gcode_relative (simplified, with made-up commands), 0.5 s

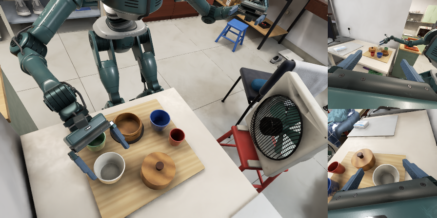R 642 -375 119, 78 29 -55, 35 -94 0, 110. L 390 333 325, 31 -95 -7, -95 -31 -10, 110. Base. Camera 858 -447 639, -45 46 -77, 53 83 19

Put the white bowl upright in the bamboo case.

T1 G91 G1 X-1.3 Y-0.7 Z-40.2 A-0.3 B-0.2 C0.0 S86.0
